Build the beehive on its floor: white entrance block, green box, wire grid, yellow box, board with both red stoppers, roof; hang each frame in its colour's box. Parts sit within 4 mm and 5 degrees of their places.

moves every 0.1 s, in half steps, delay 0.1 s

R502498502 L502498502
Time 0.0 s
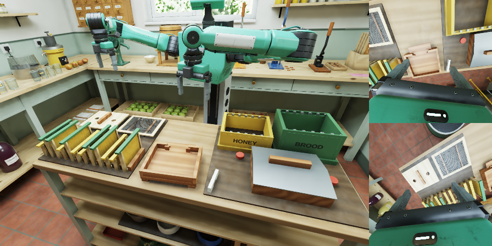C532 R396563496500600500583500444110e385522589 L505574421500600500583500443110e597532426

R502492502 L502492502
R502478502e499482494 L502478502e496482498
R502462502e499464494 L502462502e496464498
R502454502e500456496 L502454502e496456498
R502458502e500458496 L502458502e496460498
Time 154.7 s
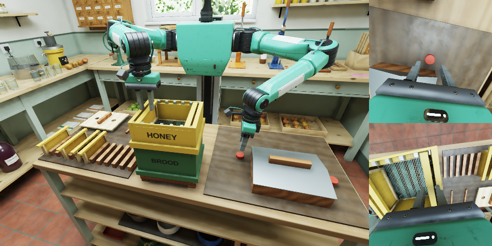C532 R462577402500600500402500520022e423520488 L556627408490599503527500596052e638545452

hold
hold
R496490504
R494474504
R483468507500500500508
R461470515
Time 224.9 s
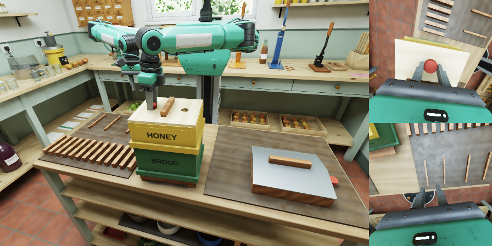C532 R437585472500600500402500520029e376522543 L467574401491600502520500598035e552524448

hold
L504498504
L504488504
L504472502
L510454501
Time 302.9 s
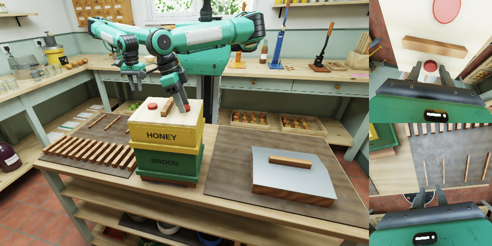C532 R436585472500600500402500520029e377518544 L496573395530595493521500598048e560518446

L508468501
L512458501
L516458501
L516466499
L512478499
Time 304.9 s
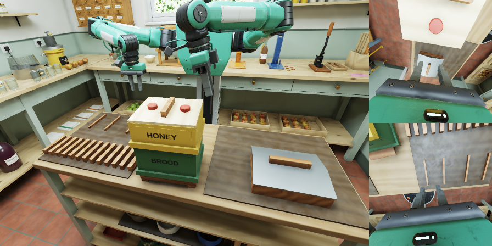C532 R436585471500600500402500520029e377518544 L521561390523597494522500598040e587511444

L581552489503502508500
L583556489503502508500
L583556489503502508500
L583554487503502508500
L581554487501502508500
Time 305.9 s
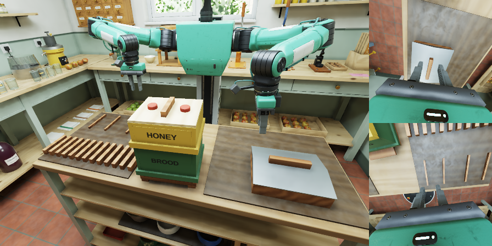C532 R436585472500600500402500520029e377518544 L566592383508600498525500597040e628527448

L581554489501502508500
L581554489503502508500
L577552487502502506500
L569548490501502506500
L552534494
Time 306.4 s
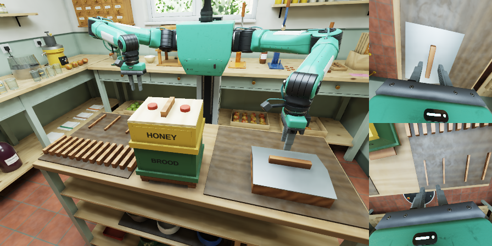C532 R436585471500600500402500520029e377518544 L587608379501600500527500596040e641536454

L530518497500500502500
L512508501500500502500
L504502502
L502498502
R500498502
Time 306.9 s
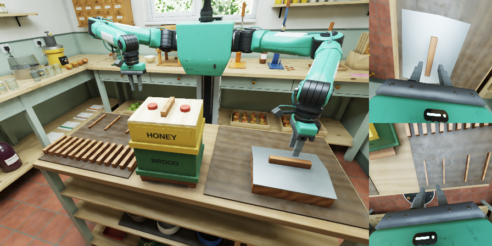C532 R436585471500600500402500520029e377518544 L591611378500600500527501596040e643538455

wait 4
L496496502
hold
L496498502
hold
L500498502
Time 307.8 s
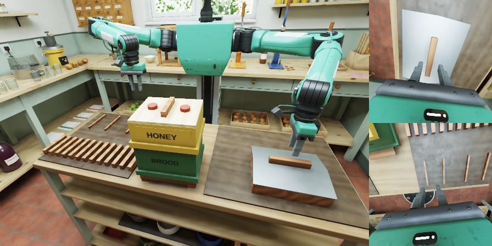C532 R436585471500600500402500520029e377518544 L591611378500600500527501596040e643538455

hold
L500508502
L500520502
L500532502
L500542502
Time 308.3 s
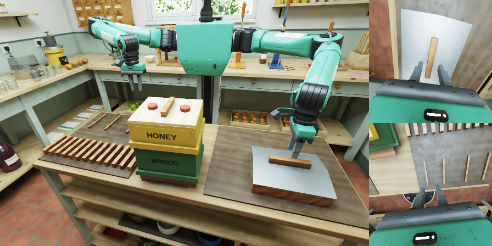C532 R436585472500600500402500520029e377518544 L591615378500600500527501596040e642540454

L500542502
L500536502
L500528502
L500522504e487504491
L500512504e489500493
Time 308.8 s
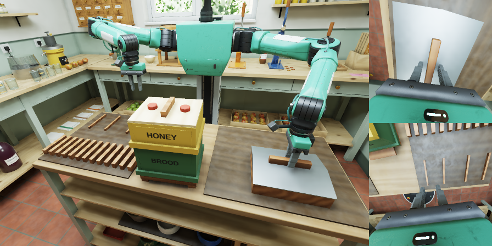C532 R436585471500600500402500520029e377518544 L591625378500600500527500596040e641543453

Le494504497
hold
L500498502500500500460
hold
hold
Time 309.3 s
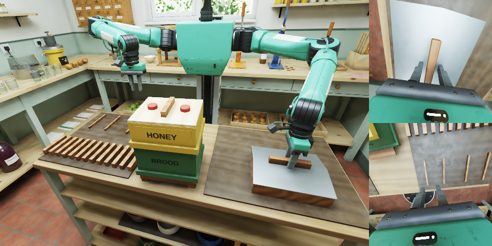C532 R436585472500600500402500520029e377518544 L591626378500600500527500596020e640544453

hold
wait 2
L500482502
L500462502
L498430502
L494402504
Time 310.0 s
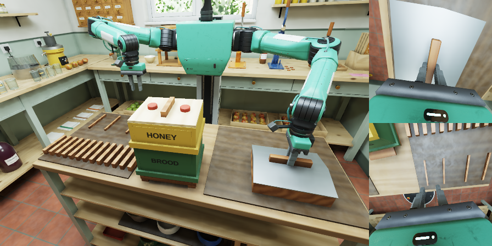C532 R436585471500600500402500520029e377518544 L591621378500600500527500596020e642541454

L482392505
L471394508
L455402510e477458490
L443410511
L435412514500498500500
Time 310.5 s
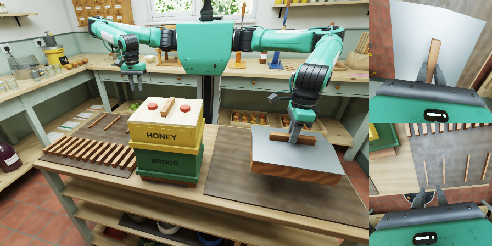C532 R436585471500600500402500520029e377518544 L583594380500600500527500596020e639530453

L433412516
L433416516
L433418514
L435416514498498500500
L433416516e447460486
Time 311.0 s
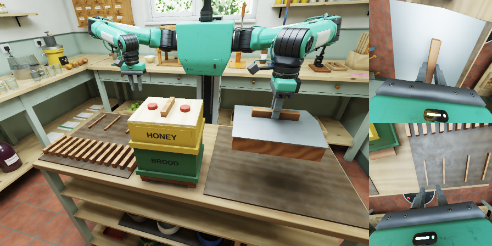C532 R436585471500600500402500520029e377518544 L565572383500600500526500597020e629520450

L433416516e443458489
L433418516500500500500e439462489
L427426516500498500500e433466490
L417438517e427470490
L409456518498498500500e421478489
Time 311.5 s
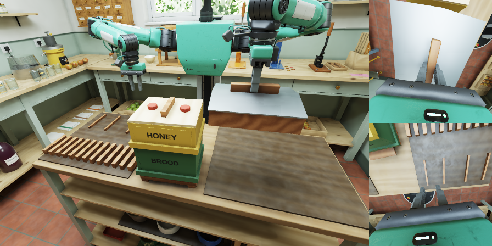C532 R436585471500600500402500520029e377518544 L545552387500600500524500597020e612510447

L403472520e417486489
L402480522500498500500e413490491
L400484523e407492494
L400490523e405498496
L399496521500498500500e404504502
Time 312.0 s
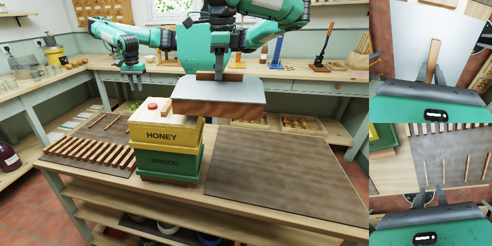C532 R436585471500600500402500520029e377518544 L517546392500600500523500597020e590507446

L401502520e402506506
L404504522e403510510
L405506520498498500500e401512514
L413506519e403514518
L437504515e423512519
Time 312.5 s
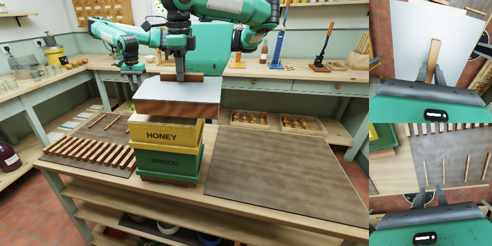C532 R436585471500600500402500520029e377518544 L489548397500600500521500598020e564508448

L465500511
L488496505
L500496502
hold
L502494504
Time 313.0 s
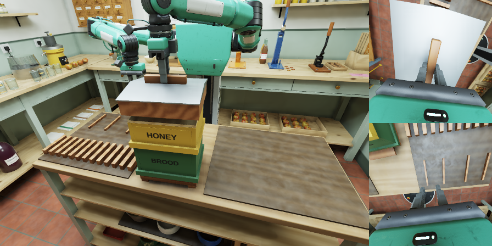C532 R436585471500600500402500520029e377518544 L481549398500600500521500598020e558509450

hold
hold
hold
hold
L506494503
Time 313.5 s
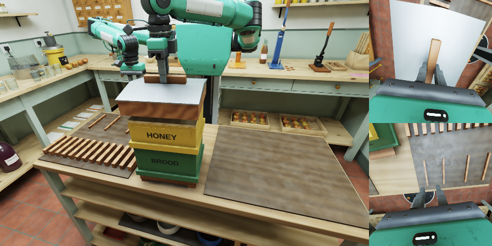C532 R436585472500600500402500520029e377518544 L481549398500600500521500598020e558509450

L508494503
L508494503
hold
hold
hold
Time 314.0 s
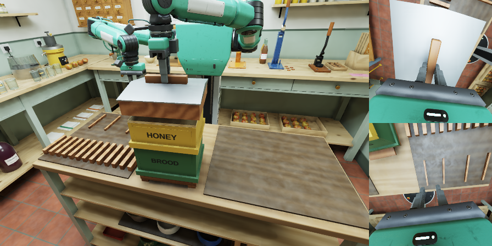C532 R436585471500600500402500520029e377518544 L482549398500600500521500598020e559509450

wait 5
L502496504
hold
hold
L504494504
hold
L504496504
L502508504
L502520504
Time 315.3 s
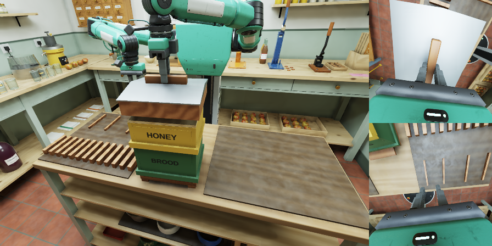C532 R436585472500600500402500520029e377518544 L481550398500600500521500598020e559510450

L502526504
L502524504
L504522504
L504518502
L504516502
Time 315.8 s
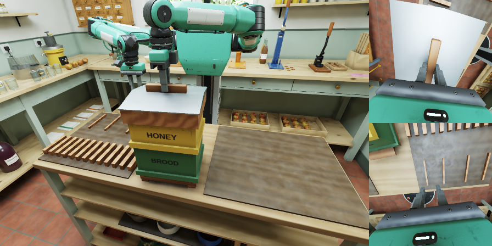C532 R436585471500600500402500520029e377518544 L481558398500600500521500598020e560513448

L504512504
L504506504
L504500504
hold
hold
L502502502500500500520
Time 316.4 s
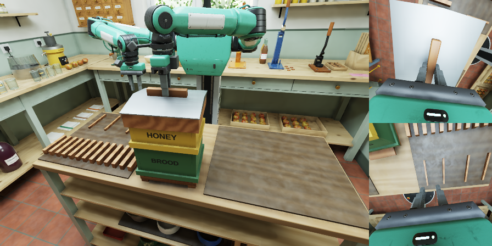C532 R436585472500600500402500520029e377518544 L481561398500600500521500598020e561514447

hold
hold
hold
L504496504
L504484504
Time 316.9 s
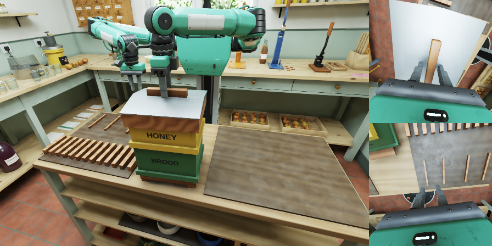C532 R436585472500600500402500520029e377518544 L481561398500600500521500598040e561515447

L504470504
L509456509
L518446519
L535452535
L553468554
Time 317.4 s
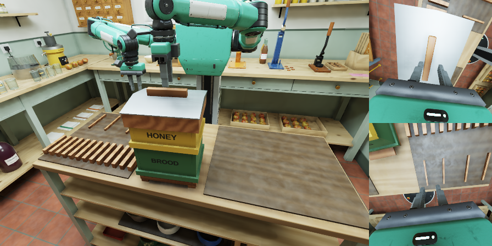C532 R436585472500600500402500520029e377518544 L485550403500600500521500598040e566508448

L564476563
L566478567
L562478567e572476502
L555482562
L540486545
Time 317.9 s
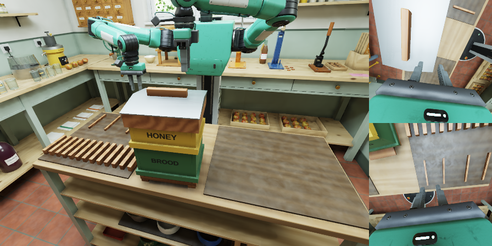C532 R436585472500600500402500520029e377518544 L501545420500600499521501598040e589502448

L526490528
L513496513
L506498505
hold
L504498504
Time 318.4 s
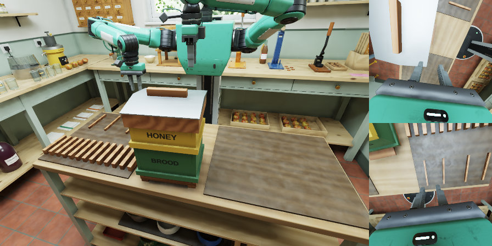C532 R436585471500600500402500520029e377518544 L504543423500600500521500598040e593501448

hold
hold
hold
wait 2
L500500500
hold
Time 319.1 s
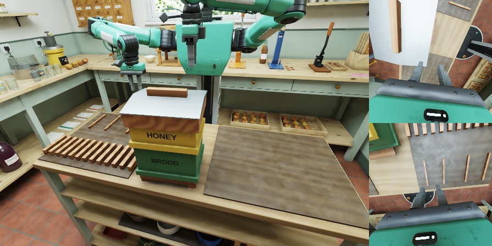C532 R436585472500600500402500520029e377518544 L504544423500600500521500598040e593501448

hold
hold
hold
hold
hold
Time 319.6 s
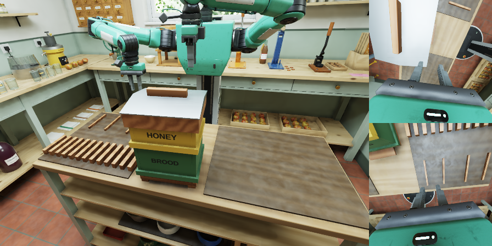C532 R436585472500600500402500520029e377518544 L504544423500600500521500598040e593501448

hold
hold
hold
